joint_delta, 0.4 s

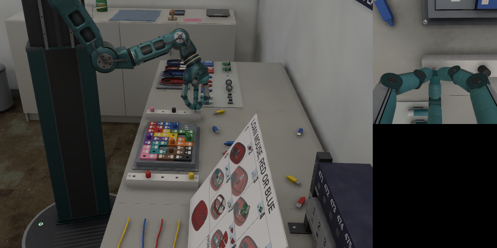R joints -91 19 88 -30 -79 -133, 122 453 58, 0 0 -100, -74 -68 0, 10, tips 0 -13 153, 11 7 152, -12 7 153. Torso joints 724. Base. Camera 1399 95 687, -85 22 -47, 24 97 0

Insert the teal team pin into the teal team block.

R541497581505433462490t500510495i489494494m512493494 B500500500
